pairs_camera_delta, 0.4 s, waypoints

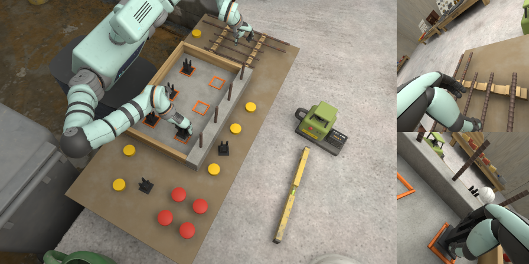R -58 -5 1097, -1 47 88, 88 43 -22, 22, tips 13 20 104, 18 54 106, 4 55 105. L 197 -403 1261, -5 49 87, -89 37 -26, 52, tips 12 -7 104, 18 -72 105, 3 -71 106. Base. Camera 1217, 0 -47 -88

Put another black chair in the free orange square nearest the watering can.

R: position x=+0 y=+0 z=-1 grip=-14 thumb thumb_x=+2 thumb_y=+19 thumb_z=-6 index index_x=-1 index_y=-13 index_z=-4 middle middle_x=+0 middle_y=-6 middle_z=-3 | L: position x=+30 y=-41 z=+21 rotation rx=-0.8 ry=-7.0 rz=-11.5 grip=+1 thumb thumb_x=+0 thumb_y=+0 thumb_z=+0 index index_x=+0 index_y=+0 index_z=+0 middle middle_x=+0 middle_y=+0 middle_z=+0
